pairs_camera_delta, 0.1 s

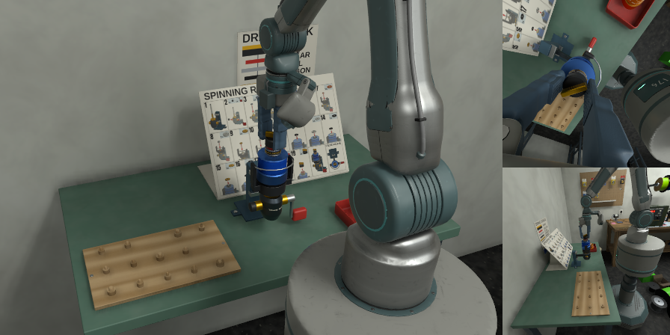R 61 -56 1183, -1 85 53, 57 44 -69, 36. Base. Camera 836, 2 -85 -52

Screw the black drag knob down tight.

position x=-9 y=+1 z=-2 rotation rx=-0.4 ry=+25.6 rz=+16.7 grip=-10 | base forward=+0 left=+0 turn_left=+0.0
